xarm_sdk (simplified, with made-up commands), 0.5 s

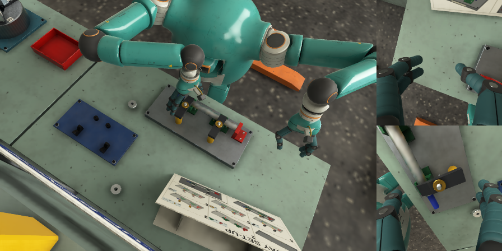R 341 -2 989, 0 1 -100, 86 -51 -1, 126, tips 0 -74 146, 12 73 147, -12 73 147. L 398 396 1035, 32 16 -93, 9 -99 -14, 55, tips 0 37 146, 12 -36 147, -12 -35 146. Camera 803 106 1766, -43 -7 -90, -36 93 9
right.set_servo_cartesian([340.6, -1.6, 988.6, -179.6, -0.5, 59.4])
right.set_gripper_position(850)
right.move_thumb(0.0, -74.2, 146.1)
right.move_index(11.5, 73.3, 146.8)
right.move_middle(-11.5, 73.1, 146.8)
left.set_servo_cartesian([398.3, 395.7, 1034.7, -171.7, -19.5, 2.7])
left.set_gripper_position(372)
left.move_thumb(0.0, 36.7, 145.7)
left.move_index(11.5, -35.8, 146.5)
left.move_middle(-11.5, -35.2, 146.1)

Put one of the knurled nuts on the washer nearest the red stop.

right.set_servo_cartesian([358.4, -7.0, 1028.0, -180.6, -1.7, 56.9])
right.set_gripper_position(703)
right.move_thumb(0.0, -60.9, 145.3)
right.move_index(11.5, 59.7, 146.2)
right.move_middle(-11.5, 58.6, 146.1)
left.set_gripper_position(373)
left.move_thumb(0.0, 36.7, 145.8)
left.move_index(11.5, -35.3, 146.4)
left.move_middle(-11.5, -35.4, 146.1)
